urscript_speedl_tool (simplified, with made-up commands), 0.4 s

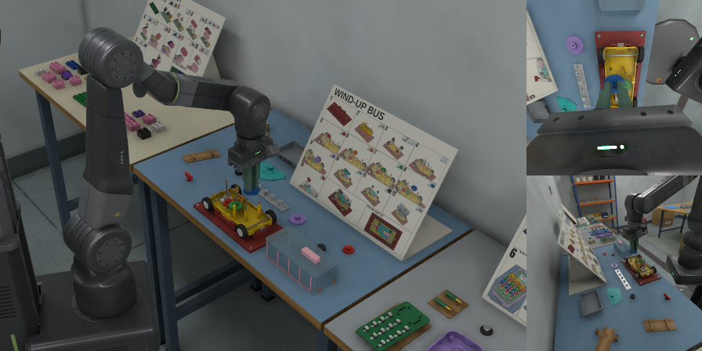R -26 1056 1494, 0 100 0, -73 0 -68, 12. Base. Camera 1980, 0 57 82, 100 0 0

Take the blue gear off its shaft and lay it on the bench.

speedl(in_tool([0.211, -0.109, -0.001, 0.00, 0.00, 0.00]), a=5)
rq_move(255)
set_base([0.000, 0.000, 0.000])
